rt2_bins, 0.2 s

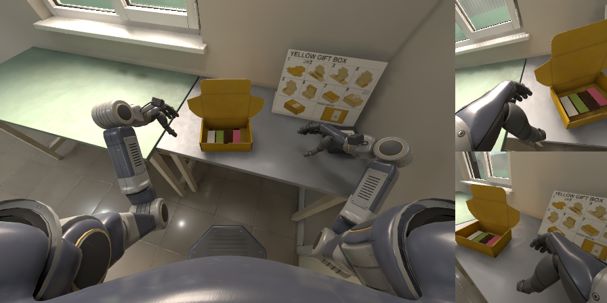R 443 -287 157, 11 56 -82, 99 3 15, 81, tips 15 0 125, 21 95 126, 4 96 125, -13 95 122, -27 97 106. L 521 206 173, 8 -38 -92, -99 -12 -3, 81, tips 15 1 125, 21 -95 126, 4 -95 125, -12 -95 121, -27 -93 108. Base. Head 0 58. Camera 101 -1 645, 53 0 -85, 0 -100 0

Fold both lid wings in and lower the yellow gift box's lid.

0 157 140 133 149 132 121 93 128 134 128 128 122 128 128 121 129 128 122 128 128 124 129 141 131 130 102 125 131 89 128 123 129 128 134 128 128 134 128 128 134 128 128 137 130 128 128 128 128 128
